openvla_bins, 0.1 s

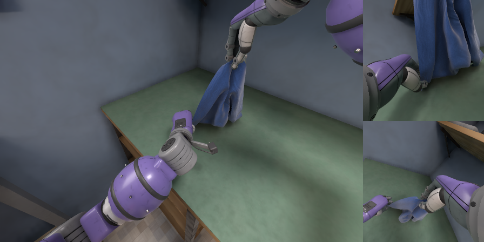R 130 -143 357, -2 67 74, -19 -73 66, 0, tips 15 42 123, 21 55 125, 4 52 124, -12 49 122. L 35 19 544, 23 22 95, 16 95 -26, 0, tips 15 -43 122, 21 -55 124, 4 -55 124, -12 -52 122. Base. Head 5 42. Camera 410, 0 -74 -67

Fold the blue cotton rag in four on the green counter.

128 128 128 128 128 128 0 128 128 128 128 128 128 128 128 128 128 128 128 128 128 128 128 128 128 0 128 128 128 128 128 128 128 128 128 128 128 128 128 128 128 128 128
